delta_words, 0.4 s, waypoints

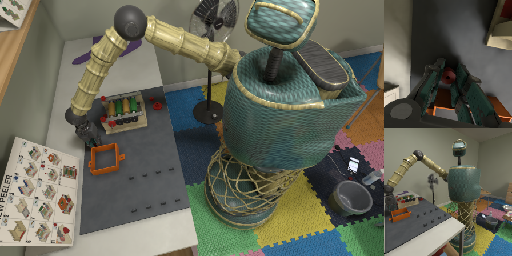R -545 980 628, 0 100 -1, 99 0 12, 23. Base. Camera 1012, -3 81 59, 100 4 0

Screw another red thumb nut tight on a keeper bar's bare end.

R right 3 up 44 away 1 ccw 8 close 9 B500500500
